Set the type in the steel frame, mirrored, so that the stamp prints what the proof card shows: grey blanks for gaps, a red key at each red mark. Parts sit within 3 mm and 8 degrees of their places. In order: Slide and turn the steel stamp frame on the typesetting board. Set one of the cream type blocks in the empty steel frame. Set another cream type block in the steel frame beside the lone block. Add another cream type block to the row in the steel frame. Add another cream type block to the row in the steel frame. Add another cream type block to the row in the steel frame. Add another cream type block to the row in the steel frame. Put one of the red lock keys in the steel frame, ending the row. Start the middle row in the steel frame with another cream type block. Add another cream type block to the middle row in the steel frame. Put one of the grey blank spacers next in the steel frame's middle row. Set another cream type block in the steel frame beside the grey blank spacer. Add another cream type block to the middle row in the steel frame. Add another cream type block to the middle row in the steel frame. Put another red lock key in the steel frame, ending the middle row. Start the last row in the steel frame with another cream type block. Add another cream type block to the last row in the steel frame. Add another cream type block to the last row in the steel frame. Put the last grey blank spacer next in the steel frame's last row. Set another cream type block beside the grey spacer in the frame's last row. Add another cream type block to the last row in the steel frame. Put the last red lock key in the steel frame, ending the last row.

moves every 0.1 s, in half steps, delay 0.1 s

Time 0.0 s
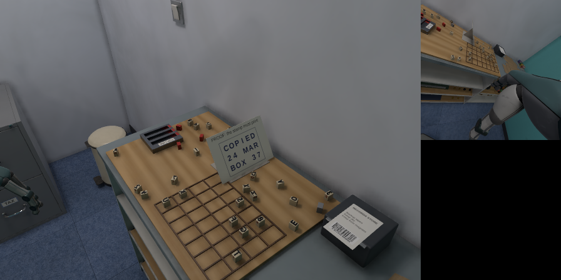C535 R385611360500600501600500496096t515488623i521606624m504606625e399481356

hold
Rm500498500
Ri498500500m500481499
Ri496500500m500456485
Ri495500500m501445462
Rm502458456
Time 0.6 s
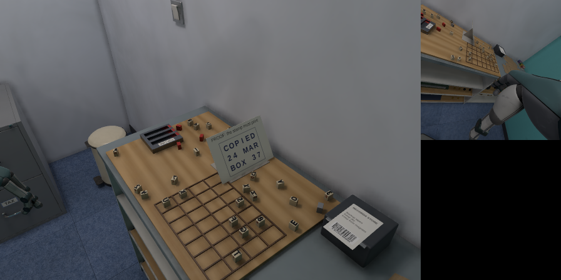C535 R385611360500600501600500496081t515488623i518606624m504562610e399481356

Ri498500500m502481468
Rm501495486
Rm501499493
Rt500501500i499499500m500500495
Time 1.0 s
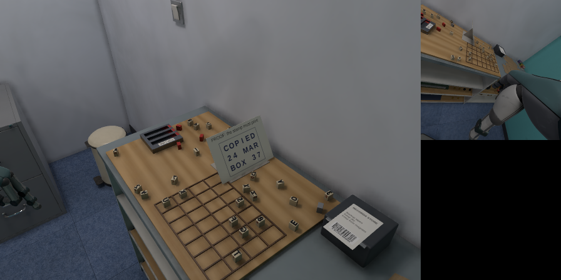C535 R385611360500600501600500496072t515488623i516605624m506543576e399481356

R505494507502498501500t500504501i499496501m500500497
R512486519502496504500t500506501
R525472537503492506500t500507502i500493502
R537458561506488510500t500516503i501484503m500500497
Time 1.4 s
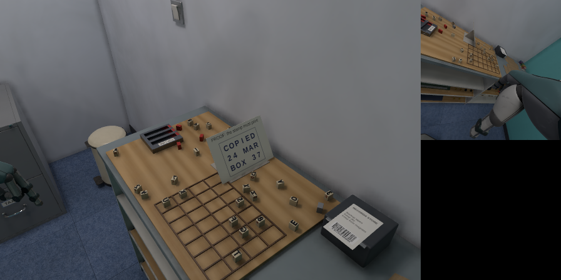C535 R388608364498600502600502499064t515493624i515601625m506544575e397474360

R543448581508486514500t500507502i500493502m500500499
R543442597510488519500t500515501i500486501m500500497
R538438605509492524500t501521500i501480500m500500497
R529438609508494526500t501526499i502474499
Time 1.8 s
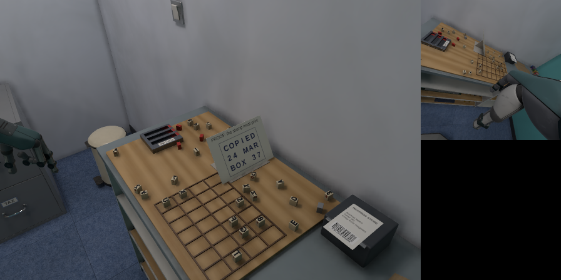C535 R397595385482598508598517509030t516515627i516577628m506544571e384453374

R522440614506494526500t500487498i500513498m500500503
R513444616504496525500t499477498i499524498m500500502
R506444617501498526500m500500504
R496446618498498527500
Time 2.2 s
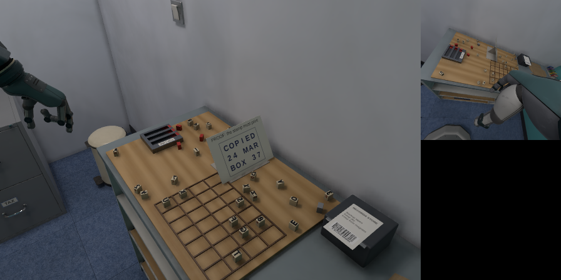C535 R399584405466594509594532511054t515500625i515594626m506544573e370441384

R489446619496498523500
R480448618494498522500
R472450616493496519500
R465450616492494518500
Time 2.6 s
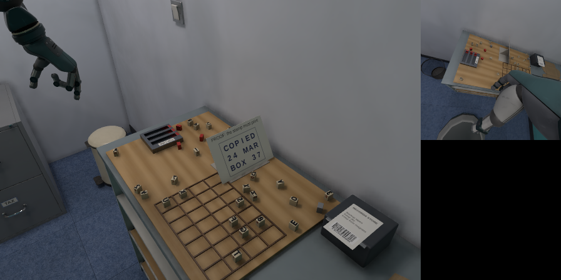C535 R395572432451587504587549512058t515497625i515597626m506543575e361437392

R460452613491494516500
R454454607490492513500
R453458593492490509500
R458464577494492506500
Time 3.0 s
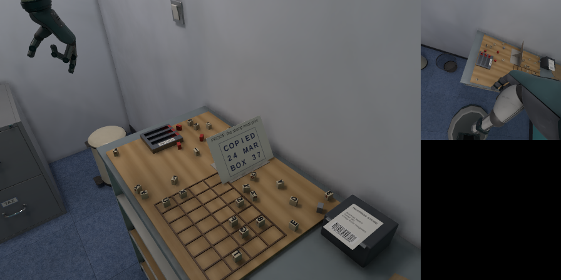C535 R386563451444583496582556513058t515497625i515597626m506543575e354438401

R467474557495494504500
R475482539498494503500
R484490523
R492496509500498500500
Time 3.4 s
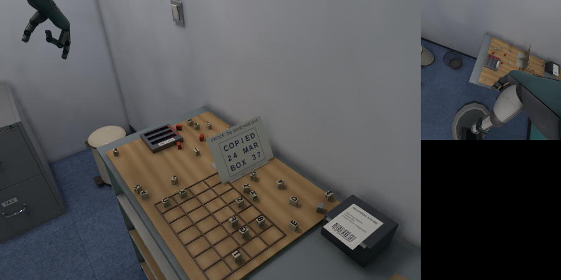C535 R381559460442581492580558515058t515497625i515597626m506543575e350438404

hold
hold
R503500499
hold
hold
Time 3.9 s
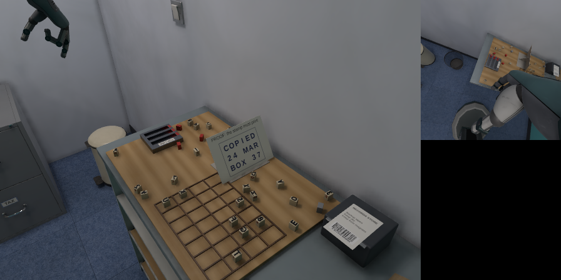C535 R381559460442581492580558515058t515497625i515597626m506543575e350439404

R501500498
hold
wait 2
B500500497
B500500490
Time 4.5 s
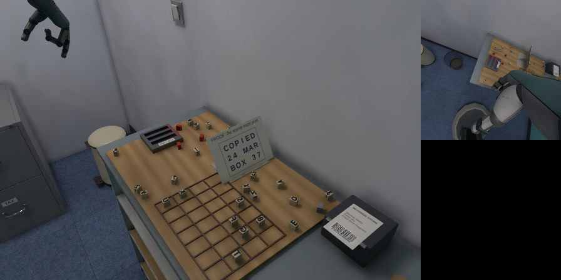C535 R381559460442581492580558515058t515497625i515597626m506543575e350439404

B500500480
R503500499 B500500469
B500500459
R503500499 B500500450
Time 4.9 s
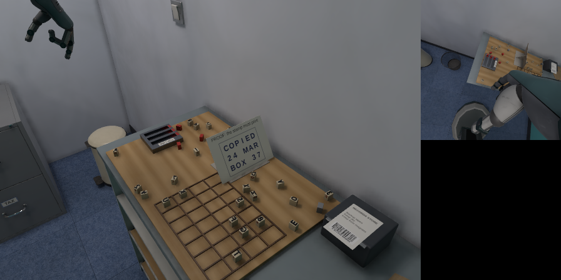C535 R390559453442581497581558509058t515497625i515597626m506543575e355439400

B500500443
R501498498 B500500435
B500500429
R501500496 B500500424
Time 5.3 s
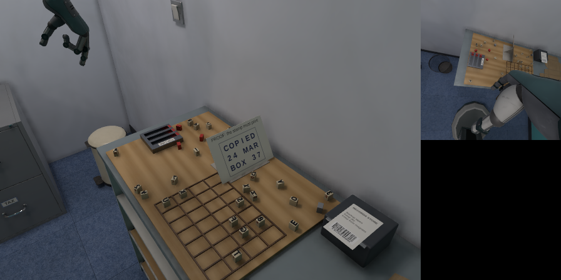C535 R407559436442581507581558494058t515497625i515597626m506543575e363439390

B500500420
R500500498500502500500 B500500417
B500500416
B500500415
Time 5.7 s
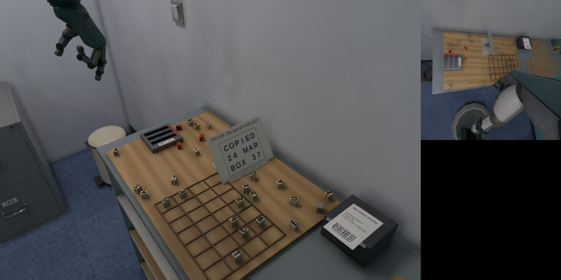C535 R423559413445581519578558477058t515497625i515597626m506543575e371438375

R500500500 B500500416
B500500419
B500500423
B500500428
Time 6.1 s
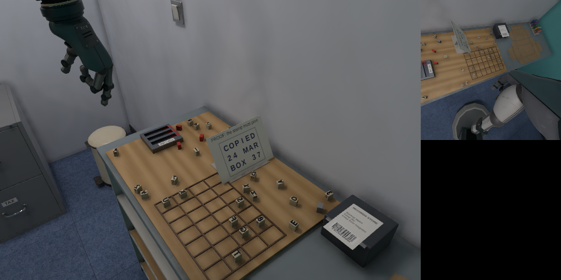C535 R435559379452581533569558457058t515497625i515597626m506543575e375439359

B500500434
B500500441
B500500450
R499500503 B500500459
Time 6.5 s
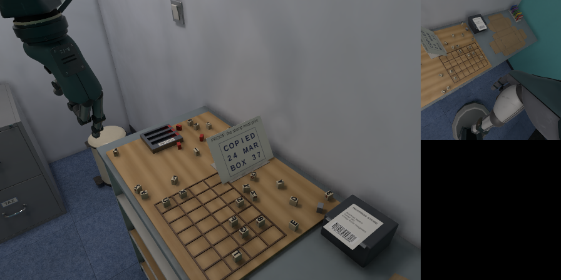C535 R438559356459581541560558446058t515497625i515597626m506543575e375439346

B500500467
R499500503500498500500 B500500477
B500500488
R501498502 B503500496
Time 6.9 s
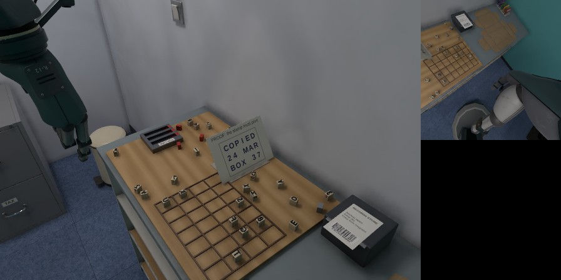C535 R438559347462581544557558442058t515497625i515597626m506543575e374439341

B511500500
B523500501
B536500501
B547500501
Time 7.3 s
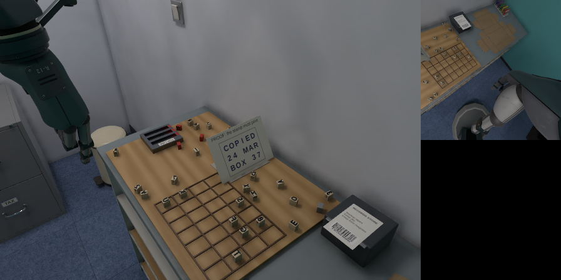C535 R443558344462582544557558442058t515497625i515597626m506543575e382438338

B556500501
R502502499 B562500500
B566500500
B568500500
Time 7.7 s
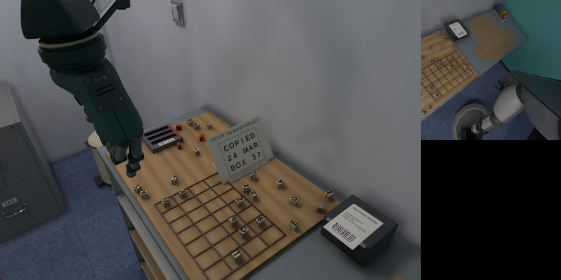C535 R465559334462581544557558442058t515497625i515597626m506543575e405439327

B567500501
B563500500
B557500500
B549500500
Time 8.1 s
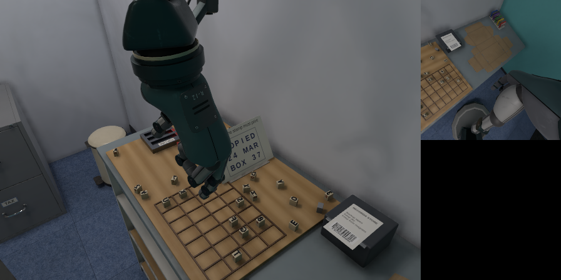C535 R490559323461581544557558442058t515497625i515597626m506543575e429439317

B538500501
B527500500
B514500500
B504500502
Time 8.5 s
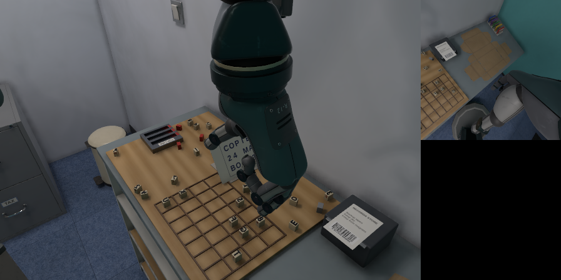C535 R504559317461581544557558442058t515497625i515597626m506543575e440439311

B500500510
B501500520
R501500502 B504500530
B505500539
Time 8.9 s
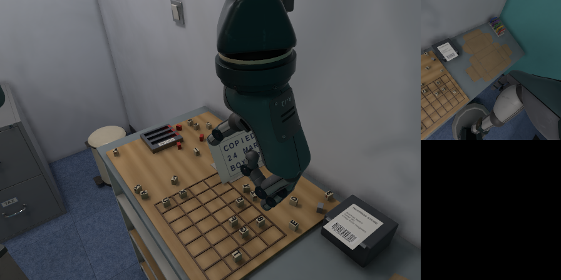C535 R504558322460581542559558444058t515497625i515597626m506543575e441439315

B506500548
B507500556
R497498503 B508500564
R501500502 B509501570
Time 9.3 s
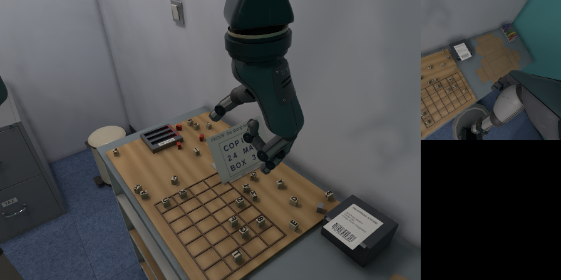C535 R505558340454581536567558453058t515497625i515597626m506543575e444439325

B509501575
B510501578
R498500500 B510501582
B510501585
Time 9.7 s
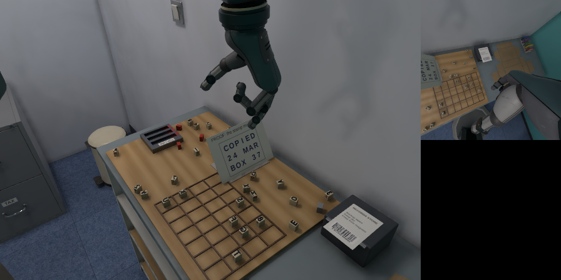C535 R501559369447581525575558469058t515497625i515597626m506543575e445439341

B510501585
B511501584
B510501581
B510501579
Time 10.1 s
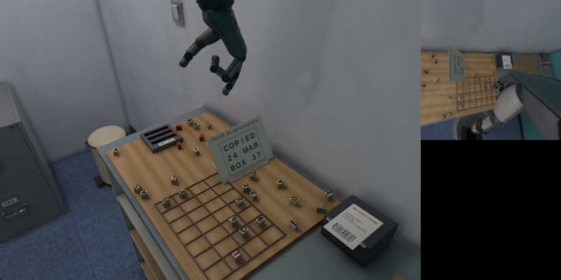C535 R489559398443581511580558488058t515497625i515597626m506543575e442439357

B509501575
B509501569
B507501563
B507501556
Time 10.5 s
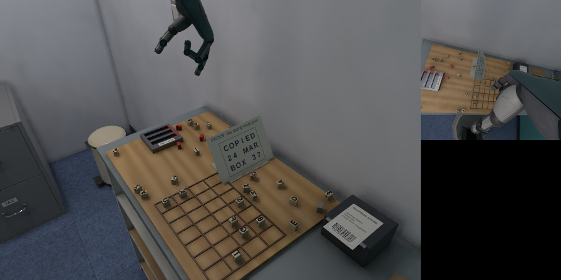C535 R474559420442581499581558505058t515497625i515597626m506543575e436439370

B506501548
R501498498 B505501538
R503500499 B503500529
B502500520
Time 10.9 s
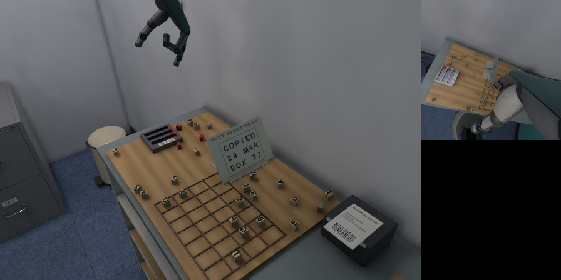C535 R462559432442581491580558516058t515497625i515597626m506543575e432439376

R501500498 B501500510
hold
hold
hold
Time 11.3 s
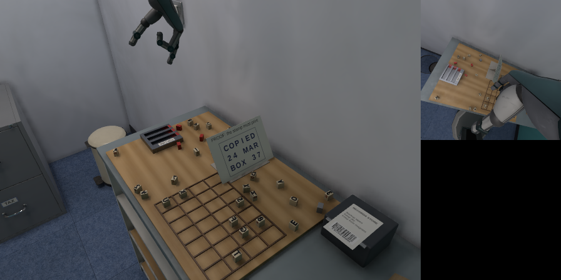C535 R460559434443581490579558518058t515497625i515597626m506543575e431439377

R500506500e500506500
R500516500e500516500
R500526500e500526500
R500532500e498534499
